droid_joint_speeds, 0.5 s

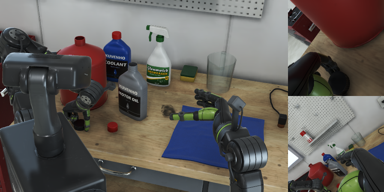R joints 60 29 -4 119 -79 80 -99, 346 -70 1282, -42 89 -18, 90 44 2, 96, tips 15 -12 123, 21 106 124, 4 106 125, -13 107 122, -28 104 102. L joints -6 111 -13 139 73 -95 156, 250 447 915, 1 0 -100, 26 -96 0, 51, tips 15 -12 125, 24 -79 125, 6 -79 125, -10 -40 66, -21 -39 59. Torso joints 385. Camera -150 -725 1835, 42 73 -55, 87 -49 2

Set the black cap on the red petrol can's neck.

[0.00, 0.00, 0.00, 0.00, 0.00, 0.00, 0.00, 0.00, 0.000, 0.000, 0.000, 0.000, 0.000, 0.000, 0.000, 0.000, 0.000, 0.000, 0.000, 0.000, 0.000, 0.000, 0.000, 0.00, 0.00, 0.00, 0.00, 0.00, 0.00, 0.00, 0.72, 0.006, -0.079, -0.026, -0.003, 0.039, -0.010, -0.002, 0.038, -0.014, 0.000, 0.000, -0.007, 0.001, 0.000, -0.005, 0.000]
